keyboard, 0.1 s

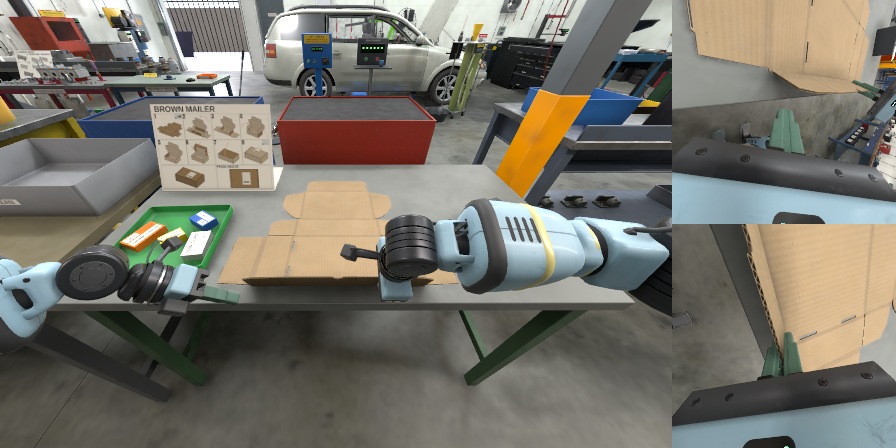R 105 429 293, 0 94 35, 0 -35 94, 3. L -214 419 246, 67 71 20, 74 -65 -16, 0. Base. Head 0 41. Camera 467, 0 66 75, 100 0 0

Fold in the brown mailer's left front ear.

R> x2 L> d5 f1 w16
